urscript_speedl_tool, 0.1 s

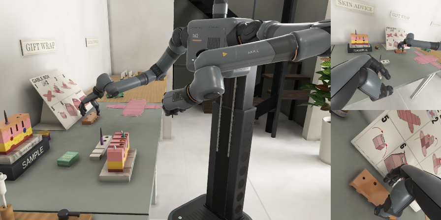R -425 429 1282, 0 97 24, -100 0 3, 65, tips 17 6 124, 27 88 125, 6 88 125, -16 88 121. L 41 247 791, 12 70 71, 99 0 -16, 7, tips 17 -30 124, 25 -63 125, 6 -43 75, -13 -40 66. Base. Camera 471, 0 30 95, 100 -1 0

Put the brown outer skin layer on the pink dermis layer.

speedl(in_tool([0.013, 0.001, 0.056, 0.00, 0.00, 0.00]), a=5) # right
rq_move(80) # right
set_thumb([0.000, 0.000, 0.000]) # right
set_index([0.000, 0.000, 0.000]) # right
set_middle([0.000, 0.000, 0.000]) # right
set_ring([0.000, 0.000, 0.000]) # right
speedl(in_tool([0.000, 0.000, 0.000, 0.00, 0.00, 0.00]), a=5) # left
rq_move(237) # left
set_thumb([0.000, 0.000, 0.000]) # left
set_index([0.000, 0.000, 0.000]) # left
set_middle([0.000, 0.000, 0.000]) # left
set_ring([0.000, 0.000, 0.000]) # left
set_base([0.000, 0.000, 0.00])
